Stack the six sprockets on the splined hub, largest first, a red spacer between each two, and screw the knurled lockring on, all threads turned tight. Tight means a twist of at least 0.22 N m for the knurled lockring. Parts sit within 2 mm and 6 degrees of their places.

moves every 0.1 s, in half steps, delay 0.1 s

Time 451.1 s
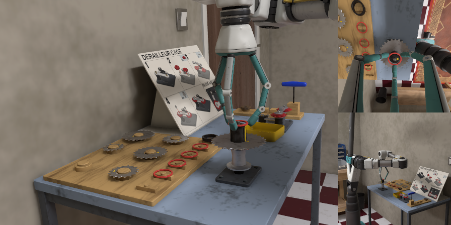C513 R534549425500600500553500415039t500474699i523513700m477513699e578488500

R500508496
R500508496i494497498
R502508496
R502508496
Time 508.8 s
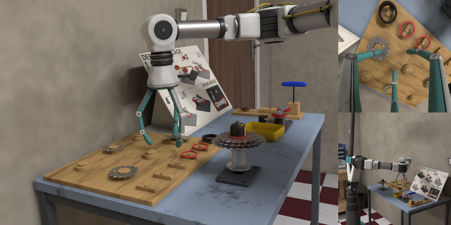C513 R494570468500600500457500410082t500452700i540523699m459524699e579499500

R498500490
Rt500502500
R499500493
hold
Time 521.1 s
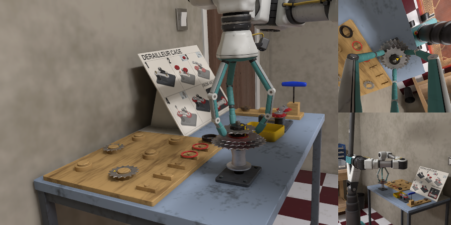C513 R534552424500600500507500400070t500459699i536520700m463521700e578490500

R500512496t500505500i493496499m508496499
Rt500502500i498499500m503499500
Rt500499500i501500500m499500500
Rt500499500i501501500m499501500
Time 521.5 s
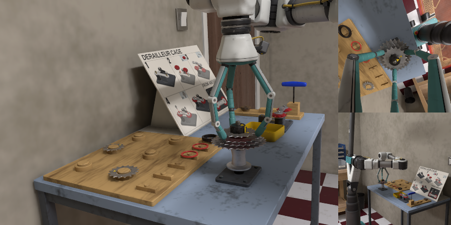C513 R534554424500600500507500400071t500458699i536520700m463521700e578491500

Rt500498500i501501500m498501500
Rt500498500i502501500m498501500
Rt500497500i503502500m497501500
Rt500497500i503502500m498501500
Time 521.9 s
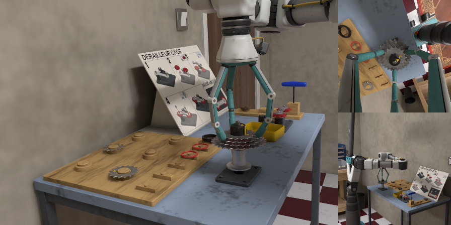C513 R534554424500600500507500400075t500456699i538522700m461522700e578491500

hold
hold
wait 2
R502486496502496501500t500506500i495497500m505498500
R501470498502490501500t500511500i490494500m510495500
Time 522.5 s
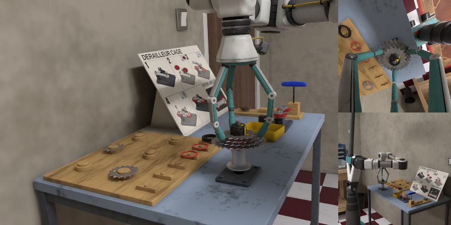C513 R534554424500600500507500400080t500454699i540523700m460523700e578491500

R496450503505484509500t500512500i489494500m511494500
R489440510506482516500t500501500i498499500m502499500
R469446528509480524500t500513497i484491496m516491496
R449462547510480527500t500502500i498499500m503498500
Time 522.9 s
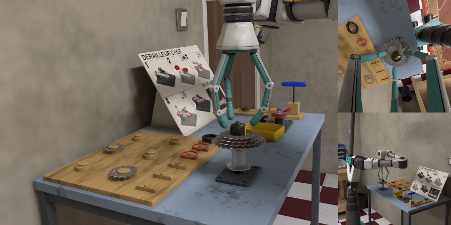C513 R533546426495600502515502401060t500463699i531518700m469518700e578488500

R429490566511478527500t500509498i488493497m512493497
R417518578511478523500t500497502i504502502m495503502e555518519
R413548581509476513500e541528512
R416570575505476503500
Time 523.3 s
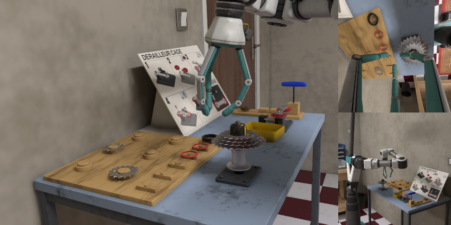C513 R521545436481598505526510404043t500470699i523513699m477514699e585486503

R428586564502476490500m498501500
R442592548499478479500i501501500
R461588530497478474500
R474578517496478471500
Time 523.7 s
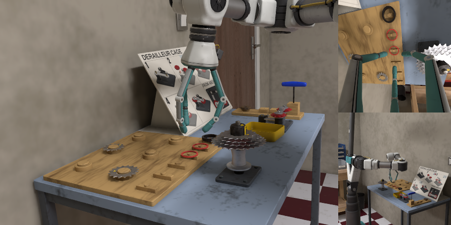C513 R510557446486599504538509408050t500468700i527515700m473516699e586492503

R486560507496482476500
R493542501497486483500
R498524499498492490500
hold
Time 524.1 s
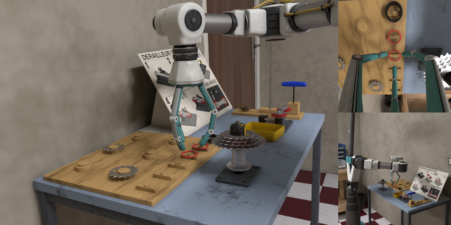C513 R508567448499600500548501412050t500468700i527516700m473516699e581497501

R502504496
hold
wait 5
R501510498
R501518498
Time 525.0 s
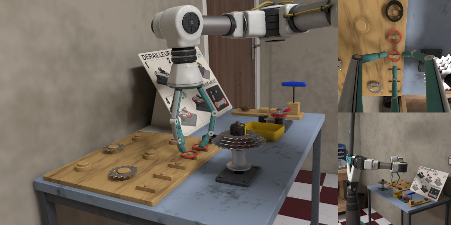C513 R508568448500600500549500413050t500468700i527516700m473516699e580498501

R502526496
R502528496
R502524496
R502520496
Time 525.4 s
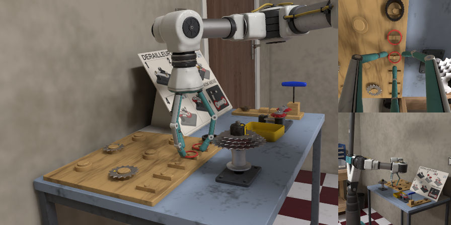C513 R508571448500600500549500413050t500468700i527516700m473516699e580499501

hold
hold
hold
Rt500503500i497498500m502499500
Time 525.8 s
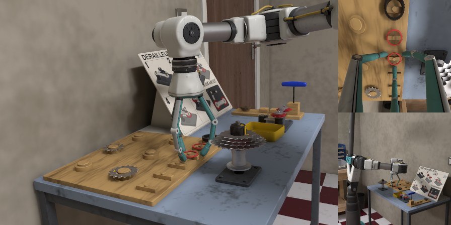C513 R508573448500600500549500413050t500468700i527516700m473516699e580500501

Rt500506500i495497500m504498500
hold
Rt500505500i496498500m504498500
Rt500502499i498499499m502499499
Rt500505498i493496498m506496498
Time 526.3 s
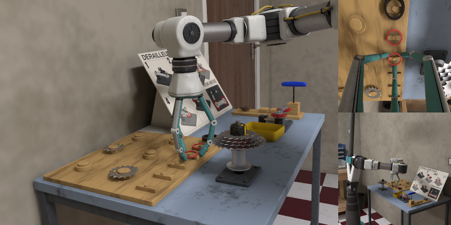C513 R508573448500600500549500413041t500474700i523513700m476514700e580500501

hold
Rt500505499m506496499
hold
hold
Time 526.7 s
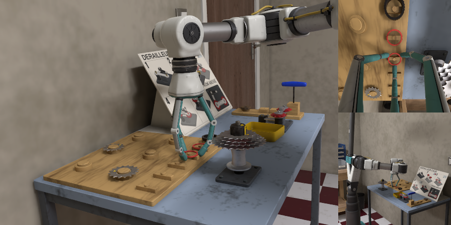C513 R508573448500600500549500413039t500475699i522513699m476514699e580500501

R502486496501500503500
R504470495503500508500
R512446488504498515500
R523428480507498523500
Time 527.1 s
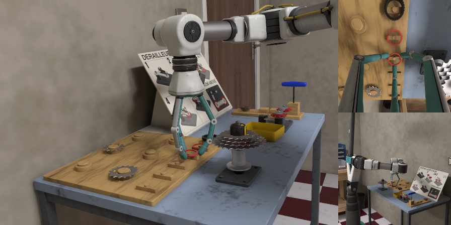C513 R508573448499600500549500413039t500475699i522513699m477514699e581499501

R541414464507498528500
R557404449509498528500e542456518
R572406436507496523500e529454509
R578410428e510454502
